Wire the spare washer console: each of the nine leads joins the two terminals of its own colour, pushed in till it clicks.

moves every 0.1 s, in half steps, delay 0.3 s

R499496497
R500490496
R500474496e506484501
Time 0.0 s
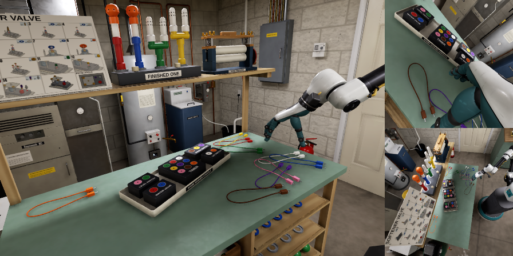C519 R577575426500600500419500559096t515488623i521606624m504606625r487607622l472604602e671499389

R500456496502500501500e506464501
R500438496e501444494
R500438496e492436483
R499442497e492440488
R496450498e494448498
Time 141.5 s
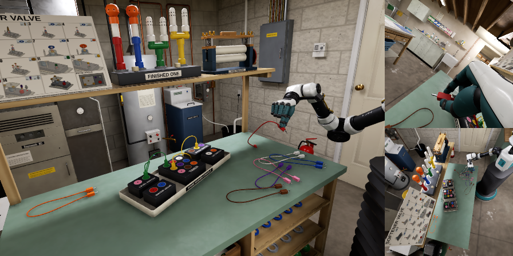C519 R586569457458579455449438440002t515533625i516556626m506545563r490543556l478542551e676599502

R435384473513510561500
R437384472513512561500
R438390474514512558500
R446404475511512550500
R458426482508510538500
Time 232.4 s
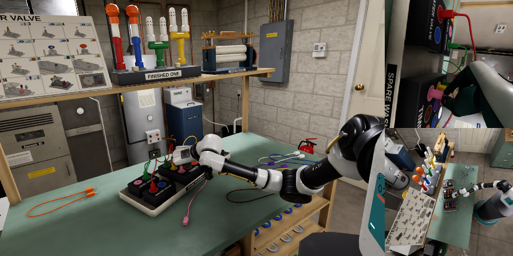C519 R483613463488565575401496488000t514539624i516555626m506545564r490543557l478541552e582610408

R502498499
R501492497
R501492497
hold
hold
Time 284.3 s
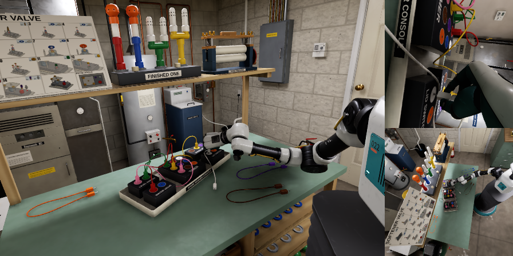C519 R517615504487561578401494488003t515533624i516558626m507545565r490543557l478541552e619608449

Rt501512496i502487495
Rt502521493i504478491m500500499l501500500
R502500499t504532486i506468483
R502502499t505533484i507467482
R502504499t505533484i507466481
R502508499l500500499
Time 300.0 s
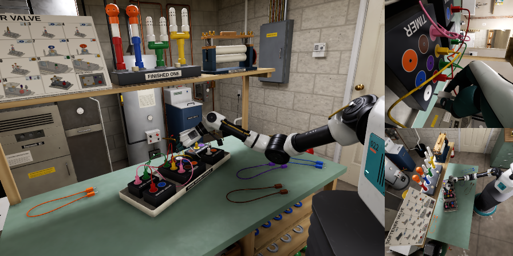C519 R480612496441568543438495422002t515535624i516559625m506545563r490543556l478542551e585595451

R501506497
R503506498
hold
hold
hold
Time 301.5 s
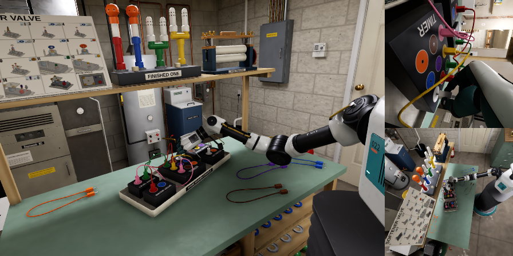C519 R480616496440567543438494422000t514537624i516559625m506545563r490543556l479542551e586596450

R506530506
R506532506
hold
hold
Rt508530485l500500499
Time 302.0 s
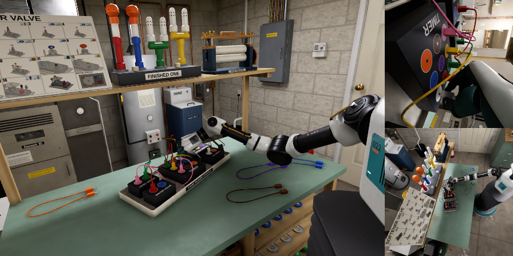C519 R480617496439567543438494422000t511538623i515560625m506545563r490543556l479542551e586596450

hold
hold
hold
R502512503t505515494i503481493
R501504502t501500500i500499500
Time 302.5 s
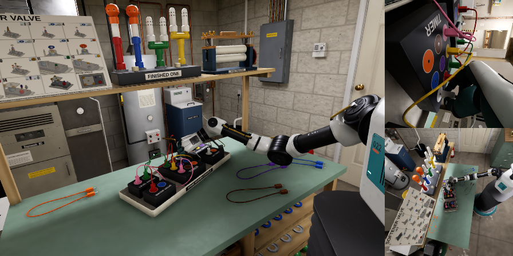C519 R480618496439567543438494422000t509540622i515561626m506545563r490543556l478542551e586596450

R500498500t501498500i500502500
R501494497t500495500i500503499
Rt500496500
R501488494i500501500
R498478494
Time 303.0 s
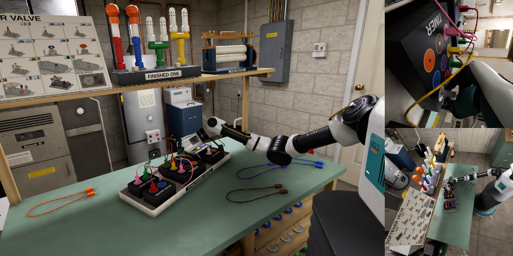C519 R481618497440568543438495422002t509538622i515565626m506545563r490543556l478542550e586597450

R494466494t502497501i500498500m500499503r500499502l500499502
R495466496t504496502m500499504r500499504l501498505
R498476497t504496502m500499508r500497505l500499504
R501486497t503497501r500499506l501498504
Rt502499500m500500503l500499504
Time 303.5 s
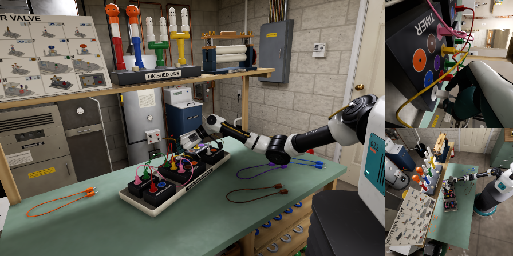C519 R479613496440568543438495422007t511533623i515565625m506544565r490542558l478541553e585595450

Rm500500502r500501503l501499504
Rm500500502r500500502l500500502
Rr500500502l500500501
Rt501504500i501495500m500500503l500500501
Rr500500501
Ri500495500
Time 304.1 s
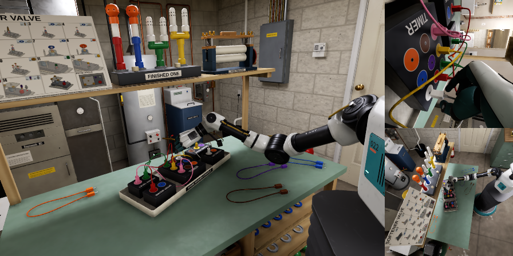C519 R479612496441568543438495422009t514530624i515564625m507543572r490540565l478539559e584595450

Rt500503500i500495500
Ri500495500
Rt500501501i500500499
Rt501504499i501494498m500500499r500500499l501500499
Rt501510497i502489496m500500497r500500497l501500497
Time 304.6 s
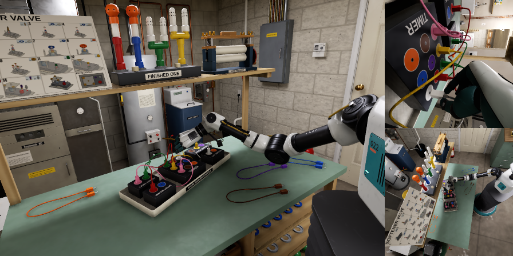C519 R479612496441568543438495422002t515534624i516559626m507543574r490540566l478539560e584595450

Rt502513495i503486495
Rt501507497i501492497m500500497r500500497l501500497
Rt501507498i501491497m500500497r500500497l500500497
Rt501508498i501490497m500500497r500500497
Rt502510497i502489496m500500497r500500497l500501498
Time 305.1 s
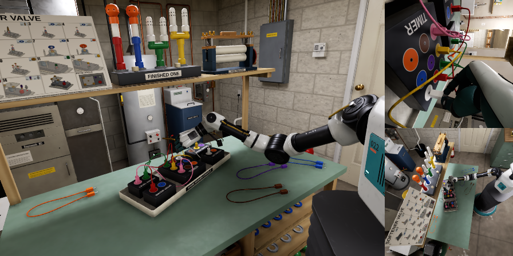C519 R479612496440568543438495422000t515538623i517555625m507543572r490540563l479539557e584595450

Rt502512496i502488495m500500497r500501498
Rt502513496i503486495m500500497l500501499
R503500498t502514495i503486494m500501498r500501498l500501499
R503506498t502515495i503484494m500501498l500501499
R504512500t502517494i502483493r499501498l500501499
R506520501t501518493i501482492m500500498l500501499
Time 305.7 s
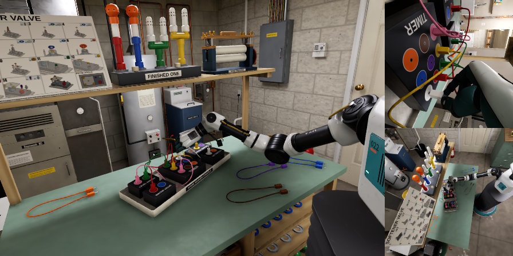C519 R479612496440568543438495422000t515537624i517554625m507544566r490541559l479540554e584595451

R508526505
R507532507t500518493r500501499l500500499
R505536508
R505538508
R504534507
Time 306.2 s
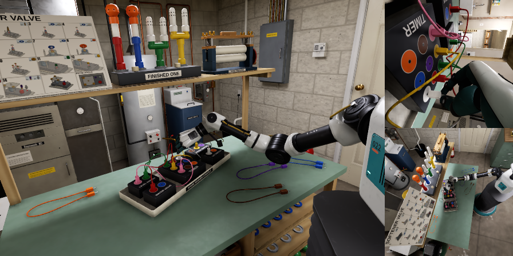C519 R479611495439567543438494422000t517538624i522553625m507545564r490542557l478542552e585595451

hold
hold
R504522502
R503510501
R502500499
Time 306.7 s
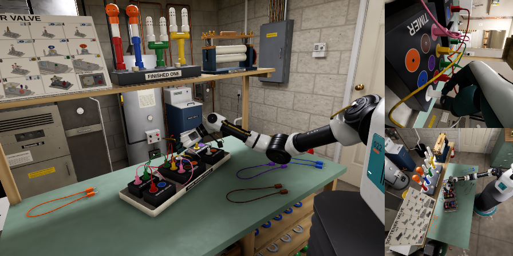C519 R479612496438566543438493422000t517538624i521553625m507544563r490543556l478541551e585595451

R501490497
hold
R502490496
hold
hold
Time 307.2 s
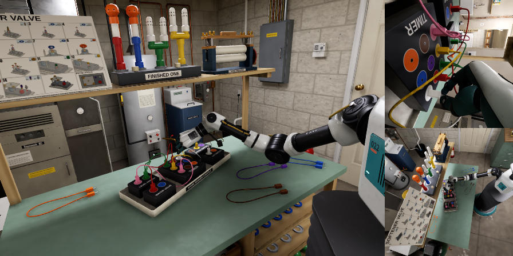C519 R479612496440568542438494422000t518538624i522553625m507544563r490543556l478541551e584595451

Rt499515494i497484493
Rt498504498i496494497m500499504r500499502l500500502
Rt498491500i496508500m500498508r500498507l501497505
Rt499487500i498515500m500499508r500498505l501498505
Rt499487501i497517501m499500506
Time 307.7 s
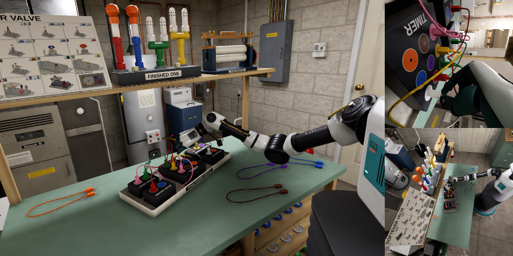C519 R479612496441568543438495422000t517538624i519553625m507544563r490543557l478541551e585595451

Rt499493501i498510501r500500502l500500502
Ri499502500m500500502
Rm500501501r500500502l500500502
Rr500500502
Rr500500502l501500502
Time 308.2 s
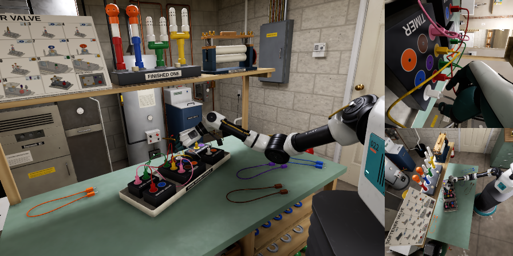C519 R479611496440568543438495422016t515525624i515569626m506543573r490541562l478539557e585595451

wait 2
R506492494
R514482489
R526470481
R539456472502498499500
R554458463501492494500
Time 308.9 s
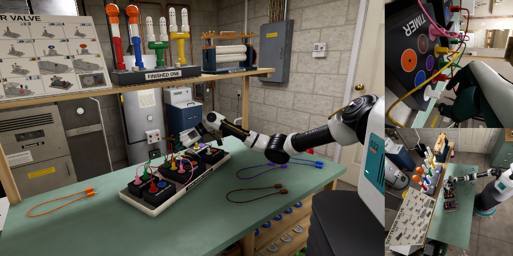C519 R480611495441568543438495422016t515525625i515568625m506544574r490541566l479539560e586595451

R568470454504484488500
R580494446508470478500
R590516440511456469500
R595530436512448464500
R593536438511444462500
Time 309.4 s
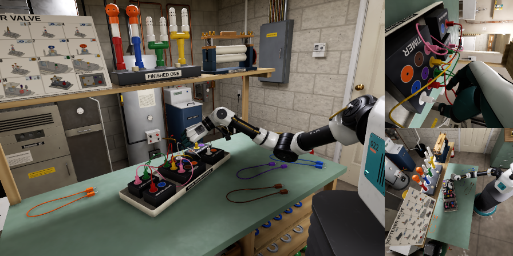C519 R490604489441569541441498419016t515525625i515568625m506544574r490541566l479539560e597596456

R585532443509446466500
R572526453506452472500
R549516469504468481500
R525508484501484490500
hold
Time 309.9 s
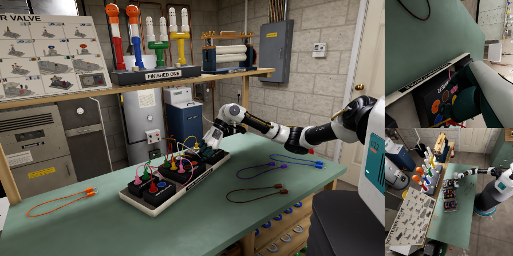C519 R512611474448582526481518404016t515525625i515568625m506544574r490541566l479539560e609591462

hold
hold
hold
hold
B499498496
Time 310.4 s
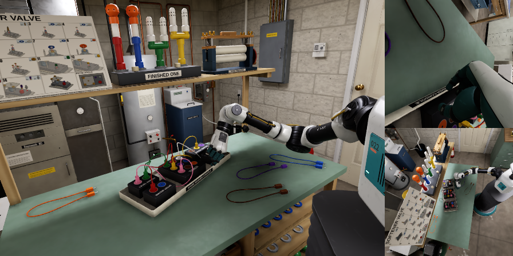C519 R518614470452585519497520402016t515525625i515568625m506544574r490541566l479539560e610591462

B494492485
B488484469
B483477455
B479472445
B477470443
B479472445
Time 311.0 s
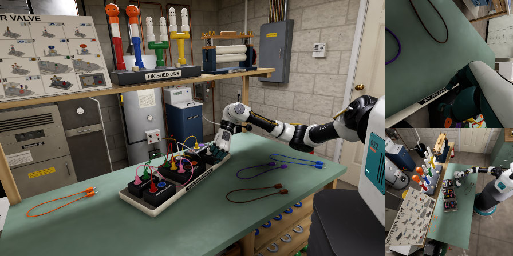C519 R525614475453586522493521402016t515525625i515568625m506544574r490541566l479539560e618591465

B483477453
B488484468
B494492484
hold
R493498499501500499500
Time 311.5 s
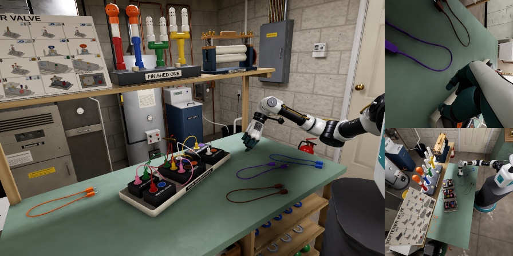C519 R567614502457585530474520406016t515525625i515568625m506544574r490541566l479539560e654591473

hold
hold
R507498501
hold
hold
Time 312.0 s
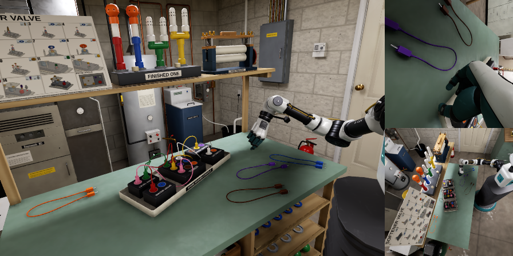C519 R572614504459585532471521406016t515525625i515568625m506544574r490541566l479539560e659591473

hold
R522494485494486497500
R550494472487472496500
R577492459478458494500
R587496452474450493500
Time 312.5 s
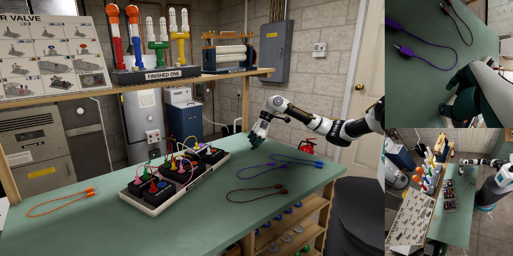C519 R573614504459585531472521406016t515525625i515568625m506544574r490541566l479539560e661590474

R578508452476452494500
R559522462480462495500
R530534476487478496500
R509534487494490497500
R500524494
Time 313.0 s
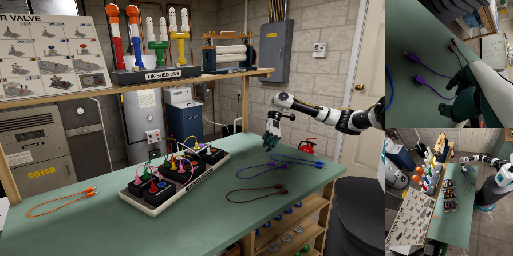C519 R589614495456590504504506400016t515525625i515568625m506544574r490541566l479539560e671580477

R500508497
hold
R500496497500500500500
hold
R503506497
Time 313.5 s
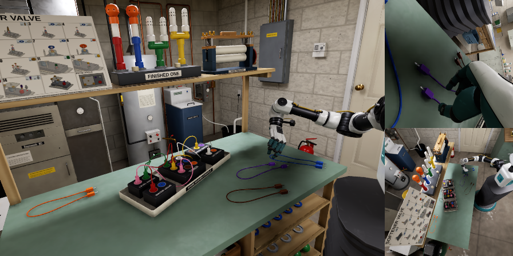C519 R592621491458591494514500401016t515525625i515568625m506544574r490541566l479539560e671583476

R506522497500502500500
R507538495
R504544496
R501540496500502500500
R496530496
R496518496
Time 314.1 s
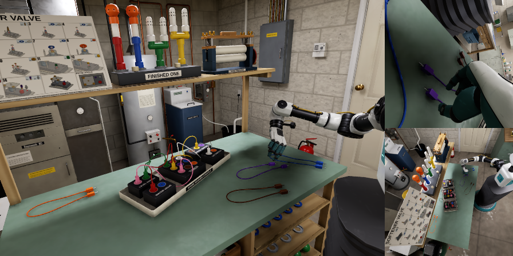C519 R593625491458591494513500401016t515525625i515568625m506544574r490541566l479539560e672584475

hold
hold
hold
hold
hold
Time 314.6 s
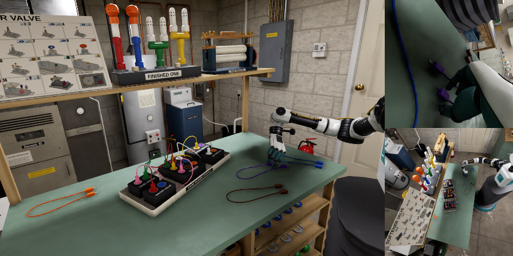C519 R592632491458591495512500401016t515525625i515568625m506544574r490541566l479539560e671589473

hold
R500498500
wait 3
Rt500506500i500496500
hold
Rt500506500i500495500
Rt500506500i500495500
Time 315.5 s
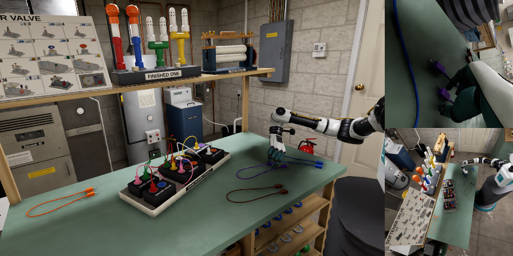C519 R593632491458591495512500401016t515525625i515568625m506544574r490541566l479539560e671589472

Rt500505500i500495500
Rt500505500i500495500
Rt501506500i501495500
Rt501504499i501497499l500500499
Rt501504498i501497498m500500498r500500498l500500498
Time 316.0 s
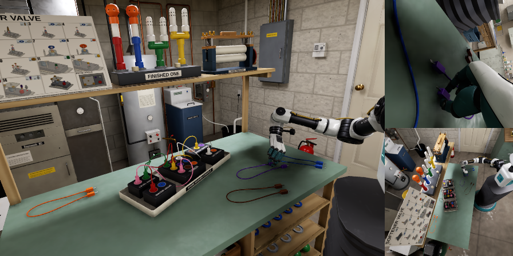C519 R593632491458591495512500401004t515534625i515561626m506544574r490541566l479539560e671589472

Rm500500497r500500497
Rm500500497r500500497l500501498
Rm500500497l500501498
hold
hold
R500480497
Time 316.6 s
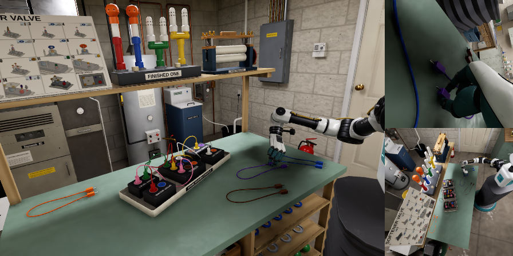C519 R593632491458591495512500401002t515535624i516561625m506544571r490541563l478540557e671589472

R501466496499502499500
R498458493495514493500
R495462485492528488500
R490476478488544481500
R487490472485556475500
R486500471482564473500
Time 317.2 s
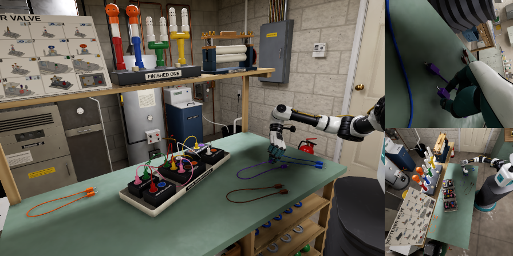C519 R593628491459591495509499400002t515535624i516561625m506544570r490541562l478540556e672586474

R486502471481568470500
R486504471481570470500
R484504470481570470500
R486506471482568473500
R486506471482566473500
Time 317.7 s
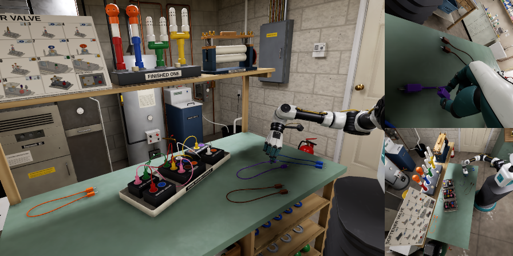C519 R590626484480598497457489411002t515535624i516561625m506544570r490541562l478540556e679580475

R487506472482566473500
R487506475479562473500
R489508482473550473500
R490512491466536475500
R492516500459520477500
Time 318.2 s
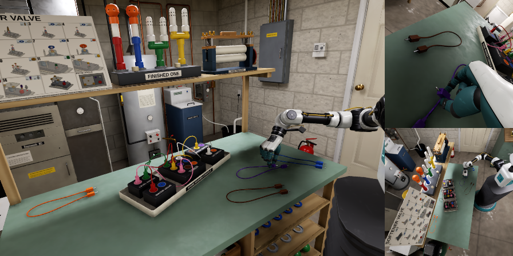C519 R588628478500599487414494450002t515535624i516561625m506544570r490541562l478540556e683578474

R496518504452508481500
R496514504448502483500
R497512506447500484500
R496506504454498485500
R499504501464498489500
